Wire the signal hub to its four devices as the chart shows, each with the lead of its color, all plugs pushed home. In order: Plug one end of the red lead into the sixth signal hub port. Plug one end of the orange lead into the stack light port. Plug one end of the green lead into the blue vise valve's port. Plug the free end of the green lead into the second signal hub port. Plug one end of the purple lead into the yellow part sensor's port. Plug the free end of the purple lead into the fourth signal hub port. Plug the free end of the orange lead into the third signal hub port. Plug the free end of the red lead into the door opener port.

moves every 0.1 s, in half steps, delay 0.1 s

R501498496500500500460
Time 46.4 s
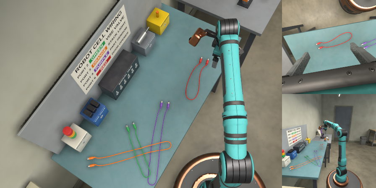C568 R560817420500600500451500413110

R499502504501504502460
R495510513505510505460
R490522526508520510460
R485536537511530515468
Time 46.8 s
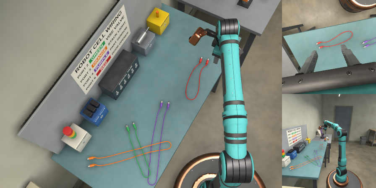C568 R560818421498600501448500415054

R482548547514538518500
R482556551516542520500
R482558551518544519500
R482560551520544519500
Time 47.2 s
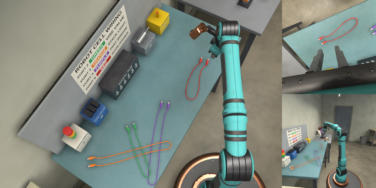C568 R557826429490599509432500427032

R484562550523544516500
R484564550523544516500
R484564548525544514500
R484564548526544512500
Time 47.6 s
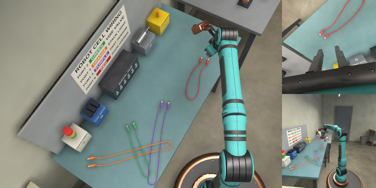C568 R554837437485596523416500446032

R485566546526544510500
R485566544526544510500
R486568542527544508500
R486568542527544507500
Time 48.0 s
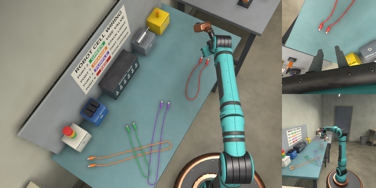C568 R551848445487591539405500468032

R486568540528544505500
R489570538528544503500
R490570535529544501500
R491572531529542499500
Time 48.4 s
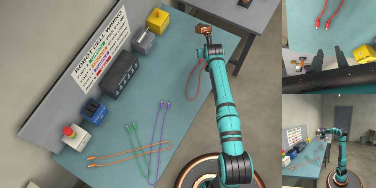C568 R549858451494585552401500490032

R492564523525538498500
R492554515521530499500
R494536507515520499500
hold
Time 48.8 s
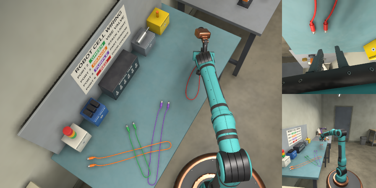C568 R548870456509576564401500513032

R500506498504504499500
hold
hold
hold
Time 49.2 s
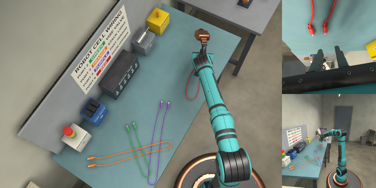C568 R548872456511574566401500516032

R501508496500506500500
R499522494500514500500
R500540492500522500500
R500552492500526500500
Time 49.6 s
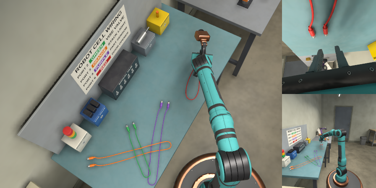C568 R548874456513575565402500520032

R499552494500524498500
R501548494500520498500
R501542496
R501540496
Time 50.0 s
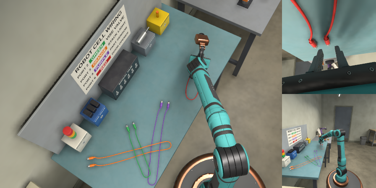C568 R547882455522574563405500533032

R501532496
R501520496
R500508498
R500502498
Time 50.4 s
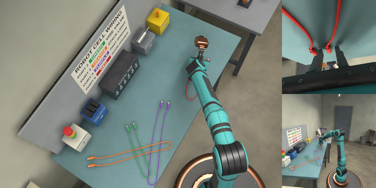C568 R548888455523574563406501534032

hold
hold
R500496498502500500468
hold
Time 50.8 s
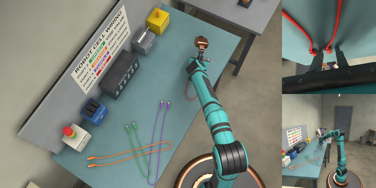C568 R547888455523574563406501534031

hold
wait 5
R501494496
hold
hold
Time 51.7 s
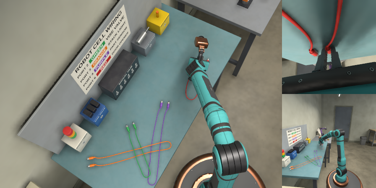C568 R547888455523574563406500534012

hold
hold
R497476495500498500500
R491452494500494500500
R472426487500480502500
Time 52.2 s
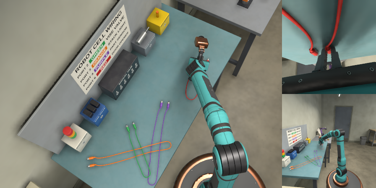C568 R547887455523574563406500534012

R453412481500466502500
R428412473500456502500
R409420468500452500500
R393434464500450500500
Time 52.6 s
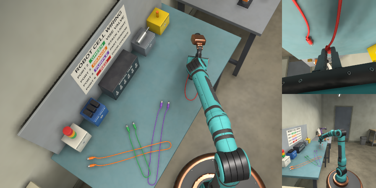C568 R541875453513574565402500520012

R384446462500448502500
R380460461500448502500
R375468462500446502500
R373478463500446502500
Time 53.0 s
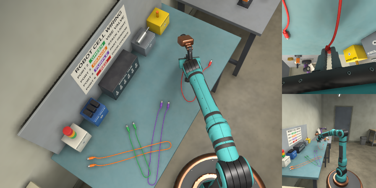C568 R524866447495575566400501492012

R371488465498448501500
R371496465498448501500
R370502467498448501500
R369508471500448502500
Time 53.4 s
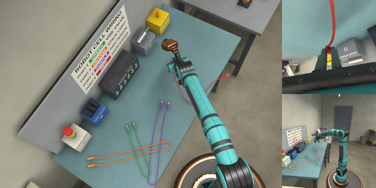C568 R503864441477575562407501464012

R368514475500446502500
R371524481500448502500
R372532486498448501500
R378542493498448501500
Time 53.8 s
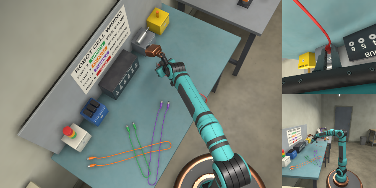C568 R485865438462575554419501442012

R385548501500450502500
R407550511500460502500
R429546514500472502500
R456530510
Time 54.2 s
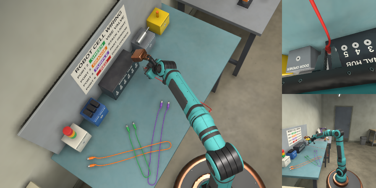C568 R464873437448576540440501420012

R480516506500492500500
hold
hold
hold
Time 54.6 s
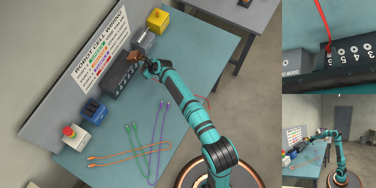C568 R459877439445576536445500416012

hold
hold
hold
hold
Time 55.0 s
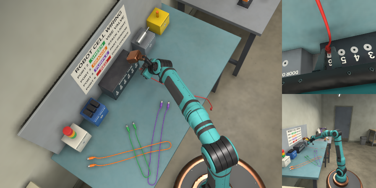C568 R459878439445576536446500416012

hold
hold
hold
hold
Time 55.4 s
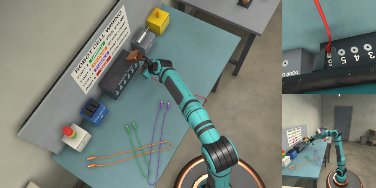C568 R459878439445576536446500416012

hold
R497496505
R495496511498500500500
R492496515
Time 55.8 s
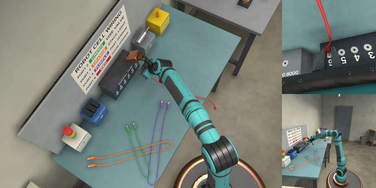C568 R459878439445576536446500416012

R491496512
R487494509
R486494509
R481496510
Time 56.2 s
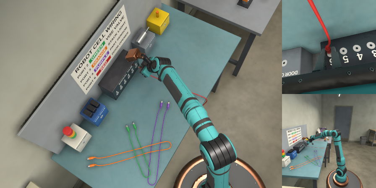C568 R457878441446576535446500416012

R479496511
R481496510502500500500
R481496510
hold
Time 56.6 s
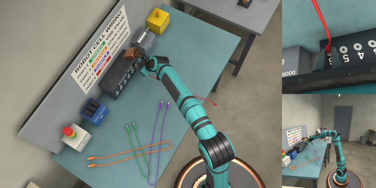C568 R455878443446577534446500416012

hold
hold
hold
hold
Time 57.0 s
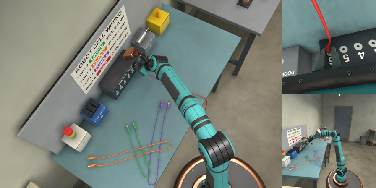C568 R455878443447577534446500416012

hold
hold
R496496501
R501496496
